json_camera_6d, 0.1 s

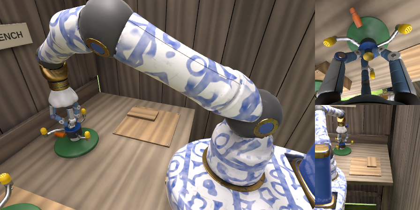R -330 67 639, -3 85 53, 96 -11 24, 20, tips 0 -16 146, 18 10 147, -17 0 145. Base. Camera 506, 3 -85 -52
{"arm": {"position": [-0.330, 0.067, 0.639], "rotation": [-0.266, -0.515, 0.815, 0.963, -0.114, 0.243], "gripper": 0.020, "thumb": [0.000, -0.016, 0.146], "index": [0.018, 0.010, 0.147], "middle": [-0.017, 0.000, 0.145]}, "base": [0.000, 0.000, 0.000]}

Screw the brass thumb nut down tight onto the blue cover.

{"arm": {"position": [-0.329, 0.066, 0.638], "rotation": [-0.263, -0.513, 0.817, 0.964, -0.114, 0.239], "gripper": 0.004, "thumb": [0.000, -0.012, 0.144], "index": [0.009, 0.007, 0.143], "middle": [-0.011, 0.000, 0.143]}, "base": [0.000, 0.000, 0.000]}
